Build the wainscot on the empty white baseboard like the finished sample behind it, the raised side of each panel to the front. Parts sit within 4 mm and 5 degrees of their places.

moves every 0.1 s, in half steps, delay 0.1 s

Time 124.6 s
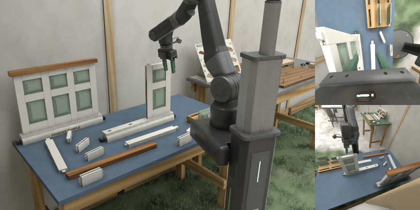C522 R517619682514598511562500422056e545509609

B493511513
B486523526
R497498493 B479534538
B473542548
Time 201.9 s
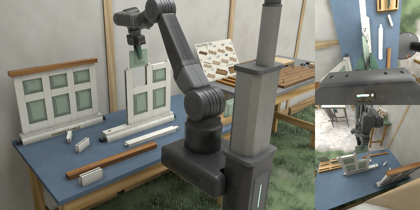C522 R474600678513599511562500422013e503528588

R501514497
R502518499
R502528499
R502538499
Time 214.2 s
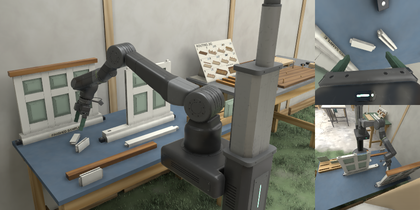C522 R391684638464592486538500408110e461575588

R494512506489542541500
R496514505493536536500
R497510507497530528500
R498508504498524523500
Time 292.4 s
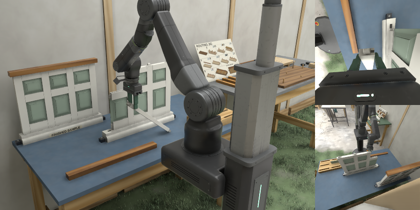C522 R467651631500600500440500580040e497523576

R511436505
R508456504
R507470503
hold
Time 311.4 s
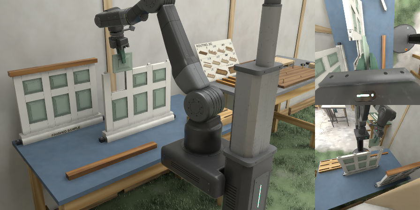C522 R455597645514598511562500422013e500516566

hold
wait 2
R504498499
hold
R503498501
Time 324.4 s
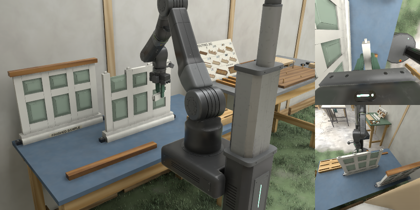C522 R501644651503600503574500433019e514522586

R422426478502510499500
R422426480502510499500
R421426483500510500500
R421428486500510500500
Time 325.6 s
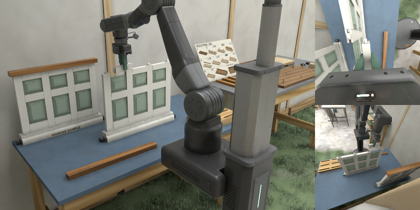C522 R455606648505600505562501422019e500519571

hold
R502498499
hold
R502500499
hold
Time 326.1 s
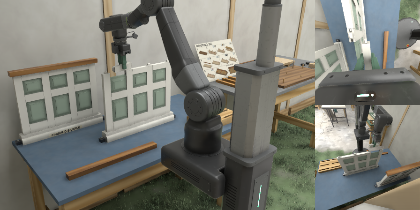C522 R454606649505600505562501422019e499520572

hold
R503500501
hold
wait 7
R493498507
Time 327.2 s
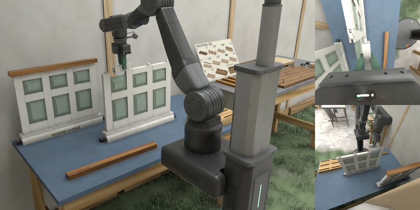C522 R454606649505600505562501422019e499520572

R485498517
R479500526
R477502530
R479502526
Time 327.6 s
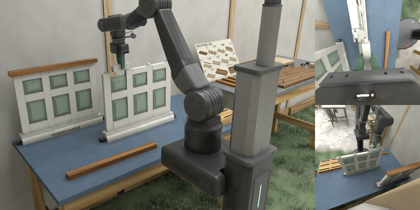C522 R451606653505600505562500422019e497523575

R486502519
R493500512
R496500505
R498504501
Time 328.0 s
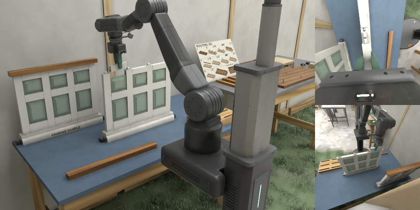C522 R448607658505600505562500422019e494527579

R500508500
R502510499
R501508497
R498504494
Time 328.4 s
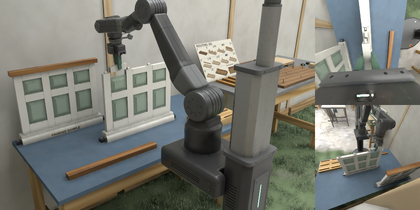C522 R447609658505600505562500422019e493528580

R494502492
R496502493
R498504497
R502506499498500504500
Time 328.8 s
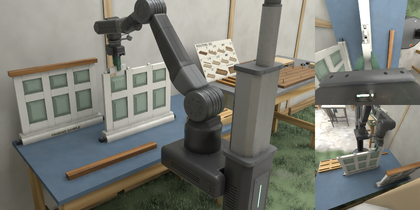C522 R446610657505600505562501422019e492528579

R504506499494500506500
R506508501494500506500
R504510502496500508500
R502512499
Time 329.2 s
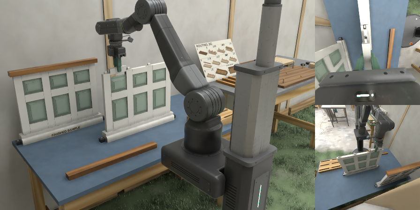C522 R447612658502600502562500422019e493528581

R502514499
R501516497
R501516497
R502514499
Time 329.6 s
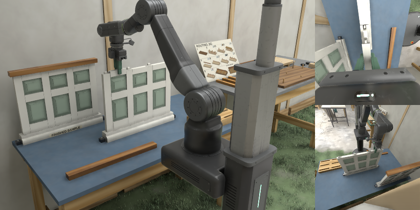C522 R447616658500600501562501422019e493529582

R502510499
R502506499
hold
hold
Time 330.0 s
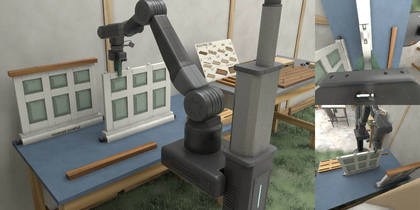C522 R447618658499600501562501422019e493530582

R502502499499500498516
hold
hold
hold
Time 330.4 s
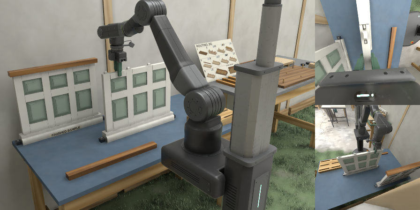C522 R447618658500600500562500422019e493530582

hold
hold
R502490496
R502476496
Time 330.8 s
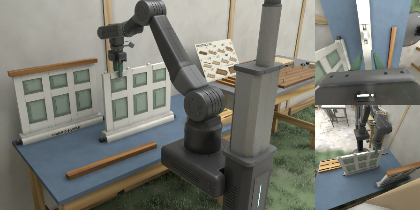C522 R447618658500600500562500422035e492530582

R504462495
R509452489
R523456473502500499500
R540474452
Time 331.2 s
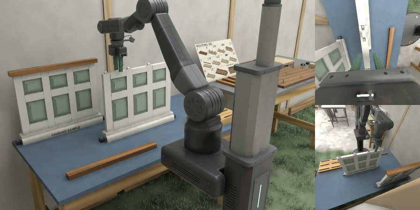C522 R448610656500600500562500422035e494527580

R544496437503500498518
R540518427504500495500
R525540423504502492500
R511558420504502492500
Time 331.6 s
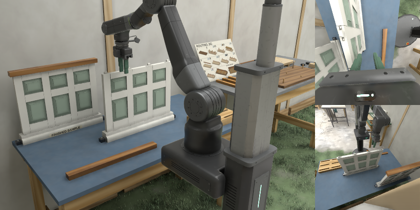C522 R457611642503600503562501422037e501518570

R501568420504500492500
R495572421506500491500
R491576426507502493500
R488578429507502493500
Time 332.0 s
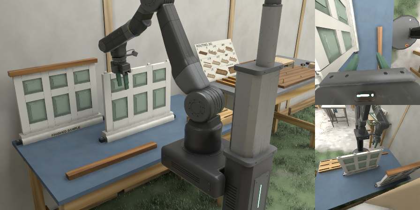C522 R456627625509599508562500421053e499515562

R485578431506500491500
R483578432506500491500
R484580434506500494500
R484580434506500494500
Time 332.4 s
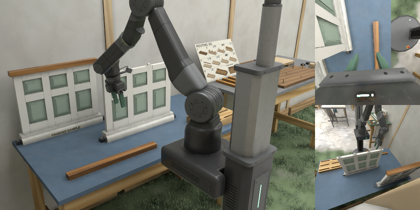C522 R452645610516598512561500421053e490519558

R485582435506502491500
R485584438504502492500
R486586444504500495500
R488584450505500497500
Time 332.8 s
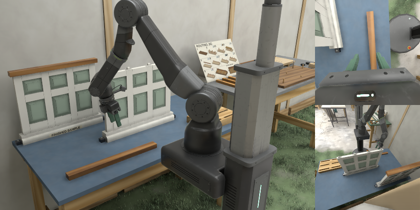C522 R448663596522596516560500420053e475528555

R492576460504500495500
R495564472
R499550484
R502532492
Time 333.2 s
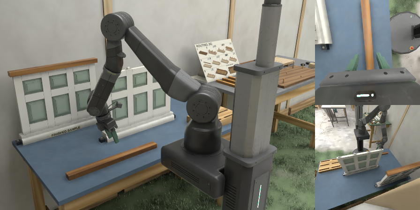C522 R446680588525595518561500420053e463540552

R501518497500500500500
R502506499
hold
hold
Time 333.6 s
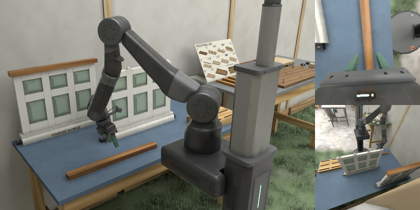C522 R446683587525595519561500420053e460544552

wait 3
R501498502
hold
R503498501
hold
hold
R503512498
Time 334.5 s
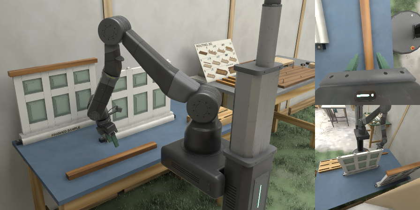C522 R446683588525595518561500420053e460543552

R505532497
R505554497
R503566498
R502568499
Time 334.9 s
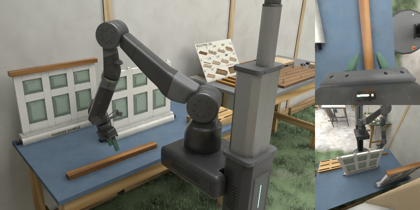C522 R447690587525595518561500420053e456549553

R502562499501500502500
R503544498
R502528499
R503512501
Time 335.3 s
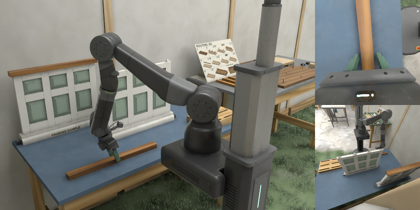C522 R447703587525595519560500420053e450560555

hold
hold
R502498499500500500460
R502498499500500500460
R502498499500500500460
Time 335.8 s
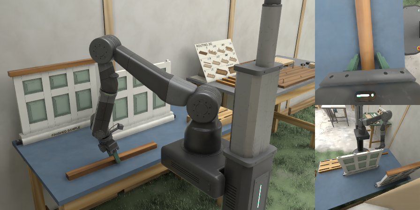C522 R447705587525595519560500420053e450562555

hold
R503498501500500500463
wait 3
R500498500
hold
hold
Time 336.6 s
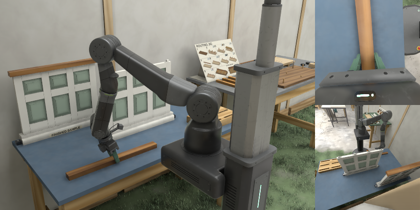C522 R447705587525595519560500420038e450562555

hold
R503484501
R505468504
R511448512
R516430523
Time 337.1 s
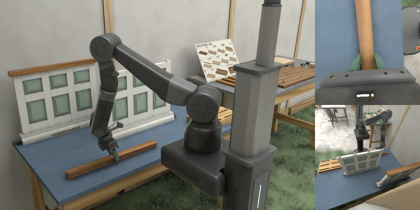C522 R447702587525595519560500420038e451559555

R522418536
R529412546
R533412553
R534412557
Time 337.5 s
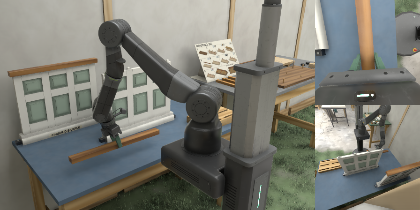C522 R451686595525595519561500420038e461545559

R536414560
R537416562
R537418562500498500500
R537420562
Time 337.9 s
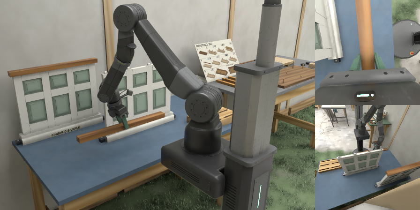C522 R459667608525595519561500420038e475532563

R537420562
R538420564502500499500
R538420564
R536422565
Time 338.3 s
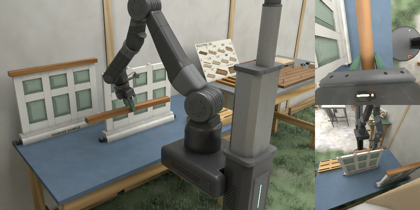C522 R467650622524595519562500421038e489523566

R535422566
R535422566
R533422567
R533422570
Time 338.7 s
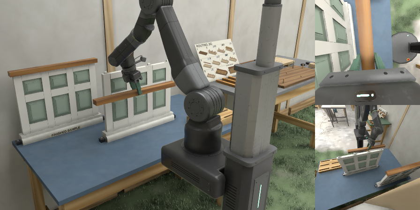C522 R474633637524595519562500421038e499517568

R529424572502498499500
R525426573
R519430571
R514436570
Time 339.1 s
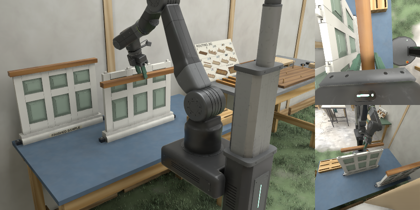C522 R481616653524595520562500422038e506516571

R505450562
R496466548
R492480534
R490490521
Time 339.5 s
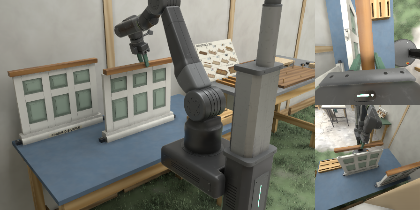C522 R482606667525595519562500422038e506520577

R494494509
hold
hold
hold
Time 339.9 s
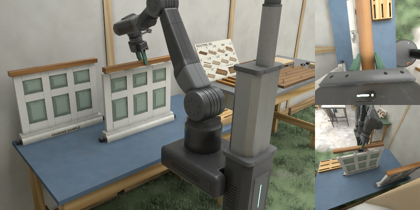C522 R481605670525595520562500422038e505521579

hold
hold
R499498496
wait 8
R493496507
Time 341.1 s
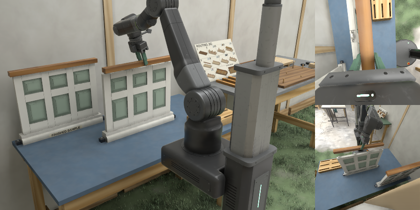C522 R480605670525595520562500422038e504521579

R485496517
R479498526
R477498530
R479498526
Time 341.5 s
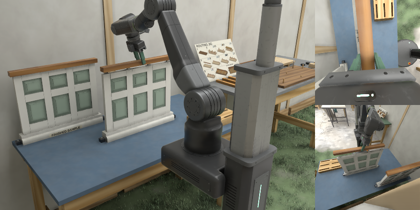C522 R477605674525595520562500422038e502524582

R483498518
R490498509
R495498503
R498500501
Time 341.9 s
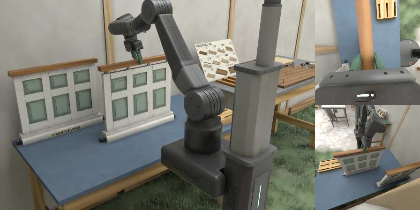C522 R473605678525595520562500422038e499529586

R500502500
R502506499
R501508497
R501508497
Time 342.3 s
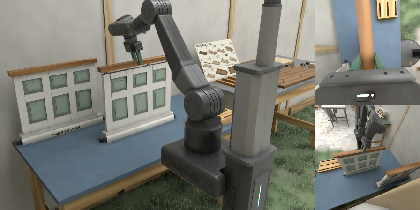C522 R473607679525595520562500422038e499530587

R501506497
R502508496
R502508496
R501506497
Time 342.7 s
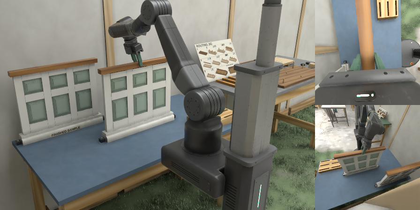C522 R473609679525595520562500422038e498530587

R501502497
hold
hold
hold
R502502499500500500515
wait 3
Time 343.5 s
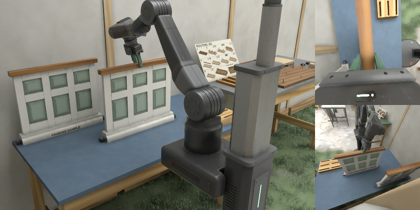C522 R473610679525595520562500422038e498530587

hold
hold
R501490497
R501478497
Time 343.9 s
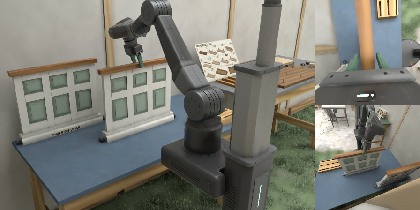C522 R473610679525595520562500422053e498530587

R501462497
R502444499
R502436496500500500527
R506436494
